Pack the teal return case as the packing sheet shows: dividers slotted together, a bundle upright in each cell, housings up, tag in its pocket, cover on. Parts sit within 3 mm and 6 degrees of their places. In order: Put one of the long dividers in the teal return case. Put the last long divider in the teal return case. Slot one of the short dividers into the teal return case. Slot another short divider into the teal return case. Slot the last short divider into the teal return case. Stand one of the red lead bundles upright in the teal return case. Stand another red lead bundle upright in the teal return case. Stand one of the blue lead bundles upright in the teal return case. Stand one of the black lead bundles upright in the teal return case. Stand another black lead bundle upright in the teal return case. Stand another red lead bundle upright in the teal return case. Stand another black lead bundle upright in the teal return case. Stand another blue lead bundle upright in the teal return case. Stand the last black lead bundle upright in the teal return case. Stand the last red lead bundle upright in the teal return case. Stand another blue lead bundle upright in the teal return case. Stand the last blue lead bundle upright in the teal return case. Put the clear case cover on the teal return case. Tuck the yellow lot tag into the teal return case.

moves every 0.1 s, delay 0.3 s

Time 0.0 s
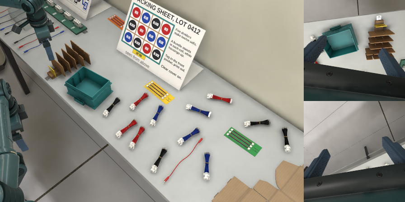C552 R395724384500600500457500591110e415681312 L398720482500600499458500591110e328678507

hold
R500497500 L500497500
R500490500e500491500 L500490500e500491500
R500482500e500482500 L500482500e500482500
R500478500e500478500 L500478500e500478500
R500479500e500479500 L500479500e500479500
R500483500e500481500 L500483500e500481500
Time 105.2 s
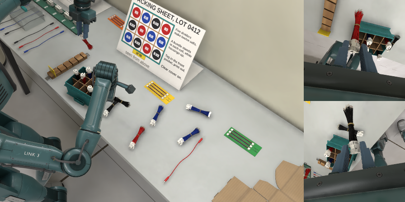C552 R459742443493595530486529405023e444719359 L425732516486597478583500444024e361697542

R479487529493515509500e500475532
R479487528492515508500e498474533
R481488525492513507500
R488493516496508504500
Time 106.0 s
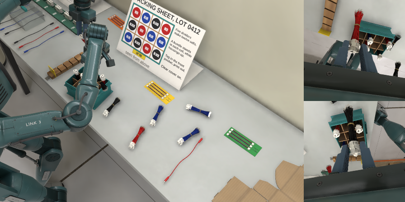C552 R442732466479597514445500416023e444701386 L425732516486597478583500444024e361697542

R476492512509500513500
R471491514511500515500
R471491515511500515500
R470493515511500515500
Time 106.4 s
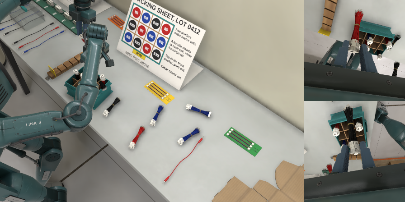C552 R440732467475595517444500417023e444702386 L425732516486597478583500444024e361697542

R471496514510500515500
R476504511509500514500
R482513509508500512500
R490524505505500507500
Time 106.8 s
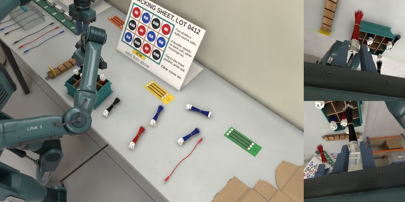C552 R427728473455583532444501417023e441710386 L425732516486597478583500444024e361697542

R497532501
R500535499
R501534499500500500500
R501535499e491516497
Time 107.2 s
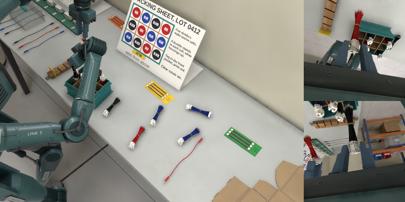C552 R419733477441570540444500417023e437720385 L425732516486597478583500444024e361697542

R500535499
R500534500
R500531499
R500518499
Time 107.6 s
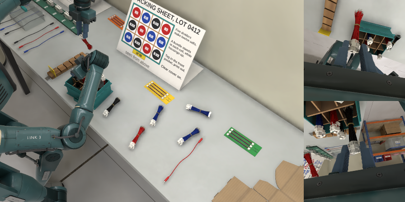C552 R419748477441570540444501417023e434727383 L425732516486597478583500444024e361697542

hold
hold
R501501500500500500510
R501501500500500500505
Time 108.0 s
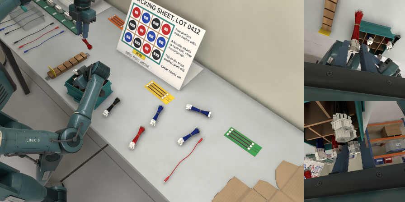C552 R419760477441570541444501417023e431731382 L425732516486597478583500444024e361697542

hold
hold
R499493501 L503500492
R500483501 L509500477
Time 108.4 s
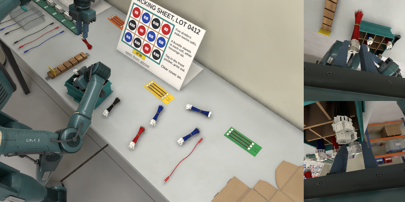C552 R419761477441570541444500417028e431731382 L425732516486597478583500444024e361697542

R503478499500500499500 L513500467
R508480496501501497500 L513500464e521499494
R519486491504501493531 L510501472e516493496
R533494483506502489500 L505500487
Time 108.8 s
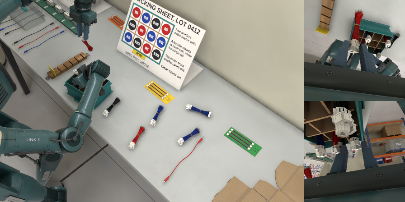C552 R419757477441570540444501417028e432730382 L427732511486597478583500444024e364698541

R543501478507502486500 L501500497
R546505477507502485500
R547506477507502484500
R547507476506502484500
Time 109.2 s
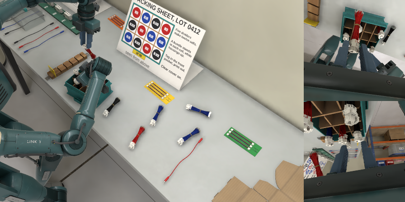C552 R427751473449573545443511419028e436727376 L431732500485597479583500444024e371697539

R547507476506502484500
R547508477505502483500
R546508477504502483500
R546508476504502483500e497503478
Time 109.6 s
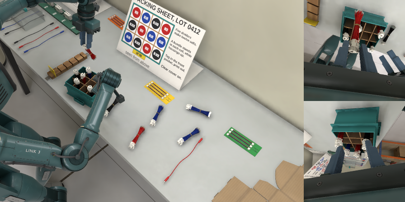C552 R448754462469578555445533423049e439727363 L431732500486597479583500444024e371697539

R546508476504503483500
R546509476503503483500
R547508476503502483500
R546508476502502483500
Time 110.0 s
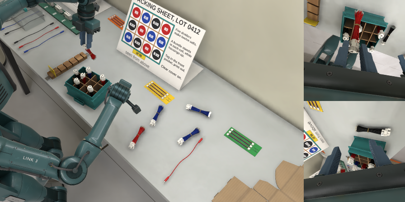C552 R469757452491579561454552428059e439727352 L431732500485597479583500444024e371697539

R543508477501503484500
R540506479501503485500
R529504484498493482500
R513502493492478475500
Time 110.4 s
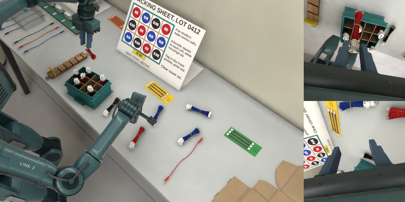C552 R487761443511575565465564431059e438727345 L431732500485597479583500444024e371697539

R503500499488468469500
R499500500486464468500
R500500500486464468500
R500500500486464468500
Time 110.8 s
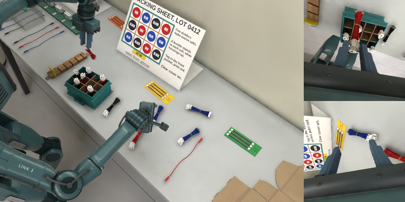C552 R502763435527571565497568427059e438726342 L431732500485597479583500444024e371697539

R500500500486464468500
R500499500486464467500
R500500500489472475500
R500500500495487489500
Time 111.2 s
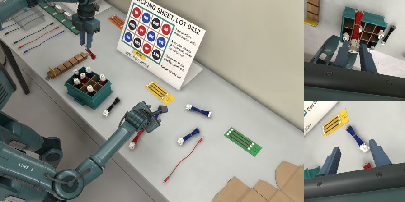C552 R502763435527571565565537433059e440723340 L431732500485597479583500444024e371697539

hold
hold
R500500500500500500500
hold
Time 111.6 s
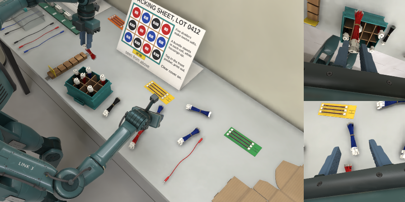C552 R502763435527571565592500462059e441721340 L431732500485597479583500444024e371697539

hold
R497515506501500500478 L493502499494500504500
R496530511501501500500 L485505498488500508500
R496536509 L484508498485500510500
R498533504501501500500 L486510498486500510500
R499529500 L490513497487500509500
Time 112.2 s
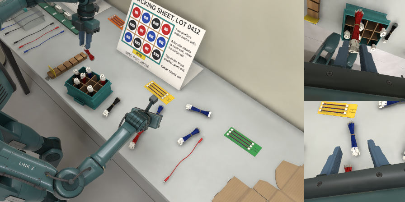C552 R501768437527570566592500462050e441722340 L429733500482594473583500444024e370697539

R500522500500500500476 L494518498490500508500
R500512500 L498525499494500505500
L500530500
L500532500
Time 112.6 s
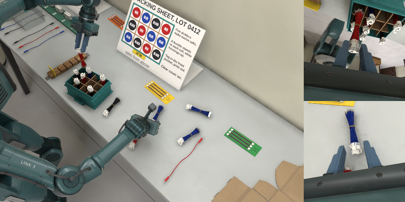C552 R501781439528570566592501461033e438728345 L424738499469583454583500444024e367701540

L500532500
L500531500
L500528500
L500517500
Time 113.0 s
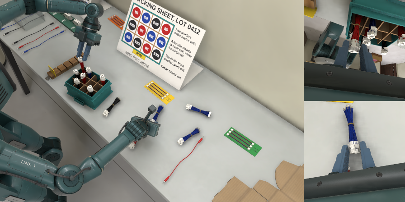C552 R501783439528570566592501461023e437729346 L424751499467581451583501444024e368706538

hold
hold
hold
L501500500500500499510
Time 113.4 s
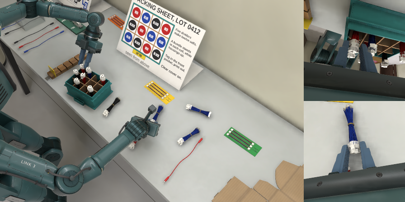C552 R501783439528570566592501461023e437729346 L423761499467581451583501444024e367710537

L501500500500500499505
hold
hold
R500492500499501502500 L500494500
R499478500499502504500 L500483500
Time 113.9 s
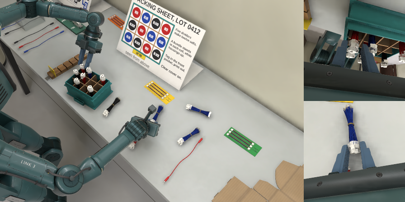C552 R501783439528570566592501461023e437729346 L424761499467581451583500444029e367710537

R495464501498503507500 L501474499503500499500
R488455501496506512500 L503470496507500496500e499484505
R483451500494507515500 L506471490511500493531
R479451500493508516500 L509473483514499491500
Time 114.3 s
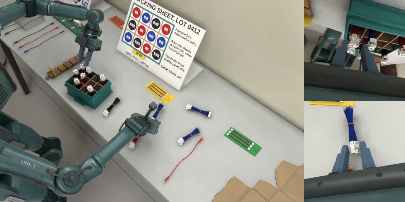C552 R500777439526572564591504459023e439727345 L424756499468581452583500444029e367709538

R476452500493508516500 L511475478515499490500
R475452500493508515500 L512477475516500490500
R474452501492509515500 L513481473516500490500
R473453501492509515500 L514485471515499490500
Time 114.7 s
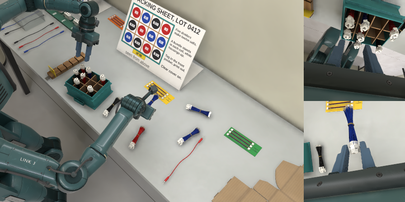C552 R492756439516582555583519448023e444717343 L427743493478592468584501445044e369703539

R473453501492509514500 L514492470515499490500e532492485
R472453501491509514500 L515502469515500490500e534489482
R471453501490509513500 L515510470515500490500e535488478
R471453501490509513500 L514515471515500489500e533488477
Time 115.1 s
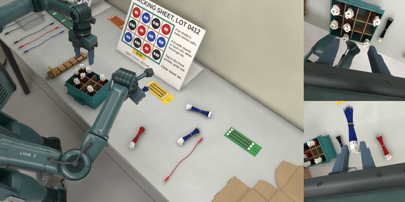C552 R481735438503590543570528435023e448706347 L433736481492599492584502446060e380700535

R471453501490510512500 L513518472515500489500e534491471
R470453501490510512500e502459517 L512521474515500490500e534490467
R472455501490509511500e499449512 L512524475515499490500e533493463
R474460500490508509500e495448510 L511524477515499489500e530494460
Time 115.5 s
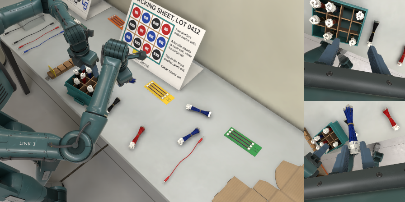C552 R468715438491595529554529421023e451693354 L439741468508598516584502447060e395695525

R481471500491516508500e493456505 L511525477515500489500e529495455
R492486500491530508500e495474500 L510526478515500490500e528494451
R499497500492539507500e497488497 L510526479515500490500e523495446
R501501500492541506500 L510526480515500490500e518503446
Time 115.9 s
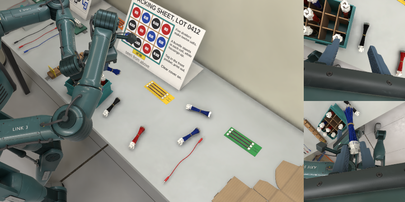C552 R456697438480597515537522410023e451673360 L445751457523589540585501448060e410691509

R500500500491542507500 L507519485511500492500
R500499500491542507500 L503508493
R500500501493532505500
R500500500496515502500
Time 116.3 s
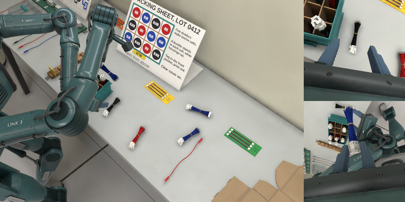C552 R456695438479597515479510403023e449665360 L449762448535572559586500448060e420691486

R500500500499504500500
hold
hold
L503515504501501500478
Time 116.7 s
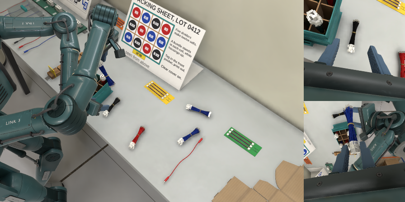C552 R456695438479597514444500417023e448663359 L450763448537571560586500448060e421692482

L505530508
L504535506501501499500
L502533503501501499500
L501528501
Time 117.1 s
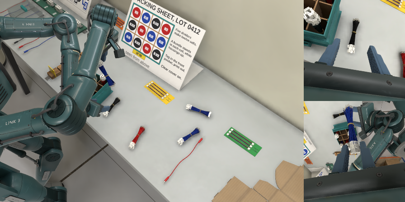C552 R456695438479597514444500417023e448663359 L451768449537570561585500448054e421694482

L500521500
L499511499
hold
L500500500
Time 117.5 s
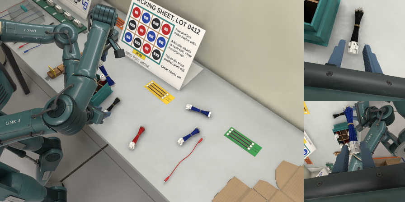C552 R456695438479597514444500417023e448663359 L452781450538569561585500447038e420702480

L500500500500500500476
hold
hold
hold
hold
